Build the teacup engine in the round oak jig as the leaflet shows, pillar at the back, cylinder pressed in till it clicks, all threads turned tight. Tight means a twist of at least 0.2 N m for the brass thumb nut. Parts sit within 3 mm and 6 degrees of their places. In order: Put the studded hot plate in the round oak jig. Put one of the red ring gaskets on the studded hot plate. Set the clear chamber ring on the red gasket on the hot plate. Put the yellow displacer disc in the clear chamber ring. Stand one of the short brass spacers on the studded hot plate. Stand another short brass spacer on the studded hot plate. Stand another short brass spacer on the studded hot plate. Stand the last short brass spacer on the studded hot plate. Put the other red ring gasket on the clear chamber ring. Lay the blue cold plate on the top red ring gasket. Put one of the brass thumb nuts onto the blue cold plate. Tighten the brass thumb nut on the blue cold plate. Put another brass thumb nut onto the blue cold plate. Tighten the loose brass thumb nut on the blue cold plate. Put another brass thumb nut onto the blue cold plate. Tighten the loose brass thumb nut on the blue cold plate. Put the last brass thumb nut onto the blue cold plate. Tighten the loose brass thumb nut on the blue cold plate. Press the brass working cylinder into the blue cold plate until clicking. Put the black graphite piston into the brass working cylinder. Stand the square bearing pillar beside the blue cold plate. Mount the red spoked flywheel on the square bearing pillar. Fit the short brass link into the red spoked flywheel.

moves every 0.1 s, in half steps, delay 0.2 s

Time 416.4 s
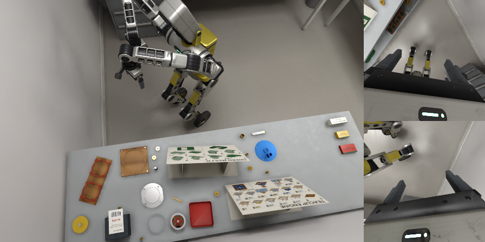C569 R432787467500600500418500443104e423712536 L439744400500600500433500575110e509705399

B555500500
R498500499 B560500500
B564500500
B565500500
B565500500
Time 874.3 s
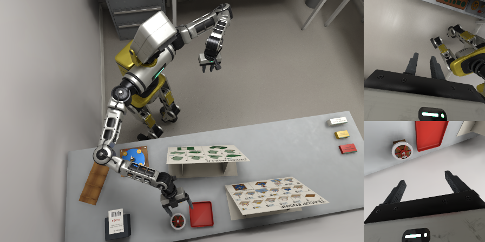C569 R502785238540567438591478534100e414742301 L539753424500600500401500485031e560716491

R489550454466488499500
R491552458466488499500
R493554465466490499500
R496552475469490502500
R500546487474490501500
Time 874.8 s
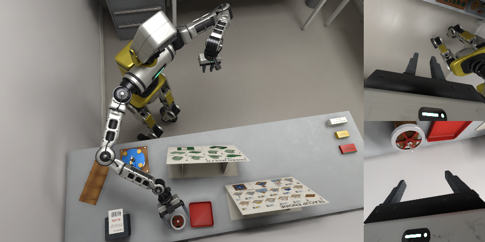C569 R500800227547545424587492549100e415750302 L539753424500600500401500485031e560716491

R499540494483494500500
R498532499490498500500
R500516500
hold
hold
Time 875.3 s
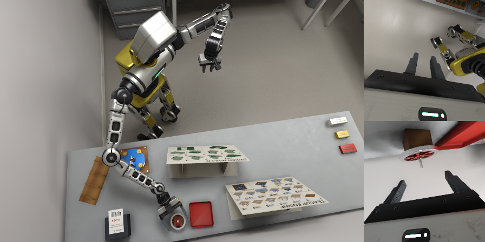C569 R499810225551534421584500554100e417759304 L539753424500600500401500485031e560716491

hold
hold
R500500500
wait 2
R502516501
R502534501
R502550501
R500554500
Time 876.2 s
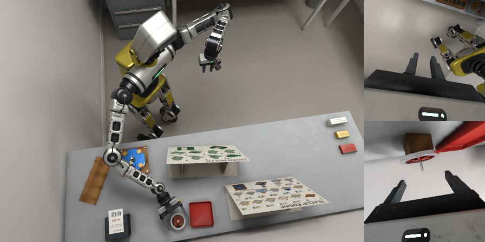C569 R500813225551534421584500554100e419761304 L539753424500600500401500485031e560716491

R500546503
R499532502
R500518500
R500506500
hold
